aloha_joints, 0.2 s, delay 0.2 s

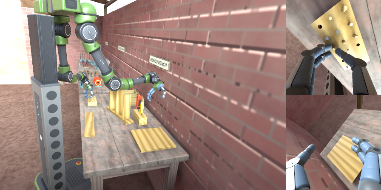R joints 11 23 78 -78 -97 -149, 474 -493 321, -65 -49 -57, -35 87 -35, 94, tips 0 -56 145, 12 55 147, -12 55 147. L joints 40 -1 85 39 -92 78, 398 399 58, 0 0 -100, 50 -87 0, 8, tips 0 13 145, 12 -12 147, -12 -12 147. Torso joints 749. Base. Camera -457 -1317 745, 66 68 -31, 73 -67 8
[0.707, -0.012, 1.479, 0.685, -1.614, 1.362, 0.06, 0.000, 0.013, 0.145, 0.012, -0.012, 0.147, -0.012, -0.012, 0.147, 0.194, 0.393, 1.367, -1.370, -1.698, -2.598, 0.75, 0.000, -0.056, 0.145, 0.012, 0.055, 0.147, -0.012, 0.055, 0.147, 0.749, 0.000, 0.000, 0.000]

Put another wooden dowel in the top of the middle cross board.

[0.707, -0.009, 1.468, 0.684, -1.606, 1.355, 0.05, 0.000, 0.011, 0.145, 0.012, -0.010, 0.147, -0.012, -0.010, 0.147, 0.194, 0.393, 1.367, -1.370, -1.698, -2.598, 0.75, 0.000, -0.057, 0.146, 0.012, 0.055, 0.147, -0.012, 0.055, 0.147, 0.749, 0.000, 0.000, 0.000]
